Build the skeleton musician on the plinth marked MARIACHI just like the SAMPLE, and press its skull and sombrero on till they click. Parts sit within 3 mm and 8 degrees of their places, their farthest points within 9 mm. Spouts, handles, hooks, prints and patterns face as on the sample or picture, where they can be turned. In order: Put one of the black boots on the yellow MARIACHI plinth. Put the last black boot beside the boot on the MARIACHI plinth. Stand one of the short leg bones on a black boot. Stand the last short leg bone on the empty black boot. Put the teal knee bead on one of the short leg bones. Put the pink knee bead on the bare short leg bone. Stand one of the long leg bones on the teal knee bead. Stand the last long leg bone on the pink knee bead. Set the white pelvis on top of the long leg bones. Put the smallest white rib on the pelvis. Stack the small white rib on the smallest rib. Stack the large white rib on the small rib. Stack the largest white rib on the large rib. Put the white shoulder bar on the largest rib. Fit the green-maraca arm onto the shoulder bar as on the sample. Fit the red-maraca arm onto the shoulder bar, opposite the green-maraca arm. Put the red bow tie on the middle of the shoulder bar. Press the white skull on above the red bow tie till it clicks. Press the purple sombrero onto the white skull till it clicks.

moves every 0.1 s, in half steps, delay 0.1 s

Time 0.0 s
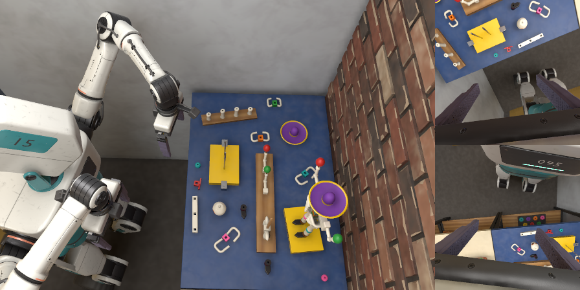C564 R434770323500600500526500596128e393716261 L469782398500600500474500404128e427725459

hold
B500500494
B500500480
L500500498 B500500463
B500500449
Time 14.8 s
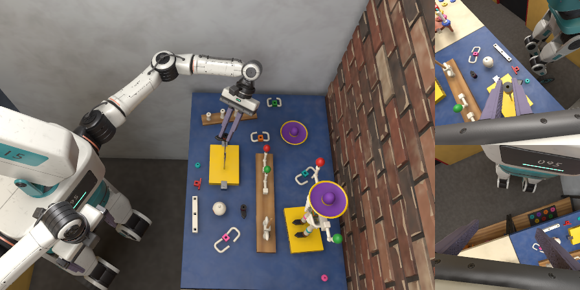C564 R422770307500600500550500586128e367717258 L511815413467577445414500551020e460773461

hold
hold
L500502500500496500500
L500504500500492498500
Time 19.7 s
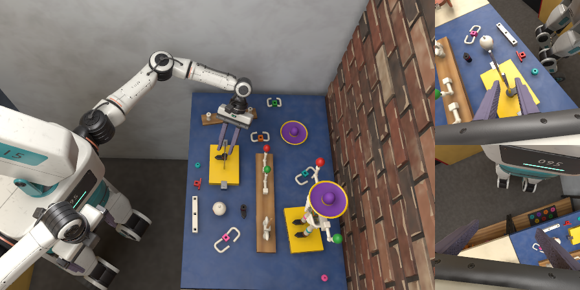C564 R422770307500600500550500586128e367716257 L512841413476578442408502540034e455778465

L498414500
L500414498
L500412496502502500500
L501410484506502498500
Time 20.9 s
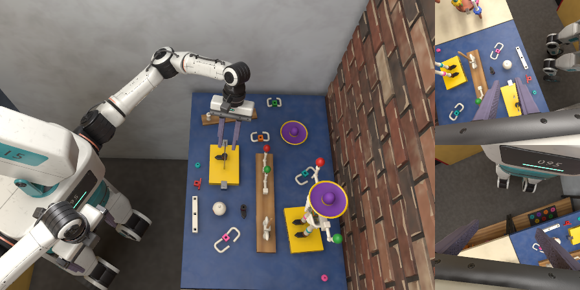C564 R423770307500600500550500586128e367717258 L513787390493591459402501518034e462763457

L501440420512470499500
L499438420510470499500
L499440418508468502500
L497440418506468502500
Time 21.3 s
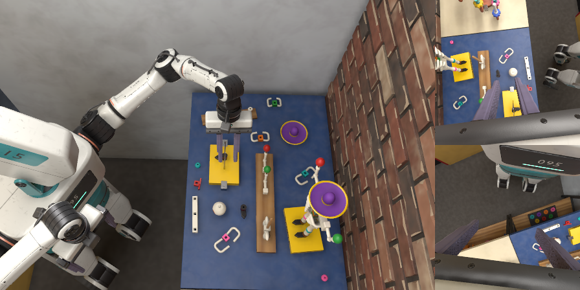C564 R423770307500600500550500586128e367716258 L512774372502595467400501495034e467750444

L497438418504470500500
L497438418500470500500
L495440418498470500500e493446422
L493448414498472500500e487450423
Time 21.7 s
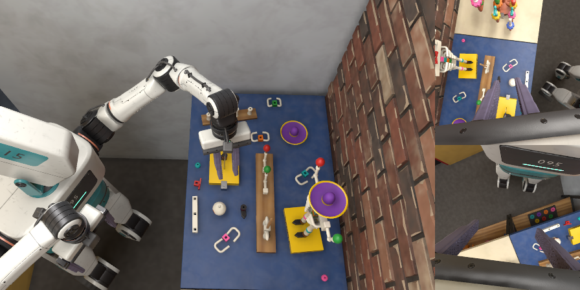C564 R422770307500600500550500586128e367716258 L512760354508595471404500472034e470738427

L491458412498474498500
L493478420496482498500
L496498434494492496500
L499510456494496496500
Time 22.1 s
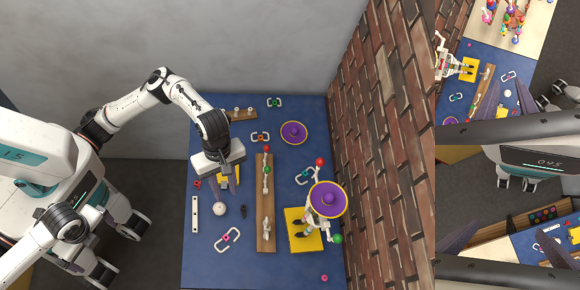C564 R422770307500600500550500586128e367716258 L510753335514595471410500456034e467729409

L499512476
L498508492496500500500
hold
hold
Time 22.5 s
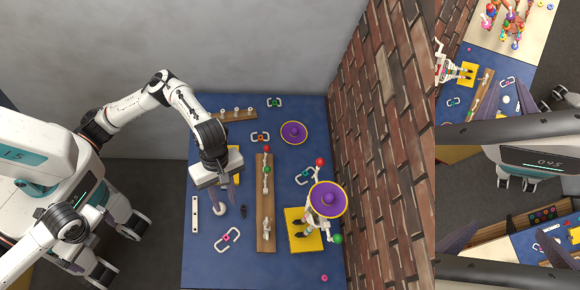C564 R422770307500600500550500586128e367716258 L509755331515594469410500455034e468730409

L500500500
hold
R500490500e500490500 L500492500e496486500
R500474500e500474500 L500476500e496470500
R500460500e500460502 L500458500e498460498
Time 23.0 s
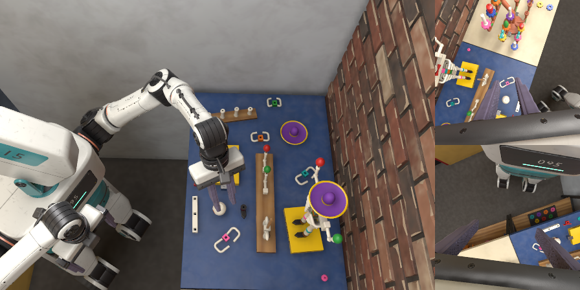C564 R423769307500600500550500586128e367716258 L510755331515594468410499456034e468729410

R500450500e500456502 L500448500e498456494
R500450500e500458502 L500450500e498456494
R500458500e500460500 L500458500e500460498
R500462500e500460500 L500462500e500460500
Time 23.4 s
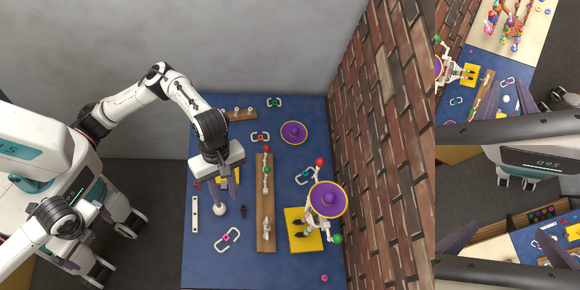C564 R423759307500600500550500586128e367707258 L509744331515594468410499456034e467720409

R500464500e500460498 L500464500e500462502
R500474500e500462496 L500474500e502464508
Le504482508
R500498500
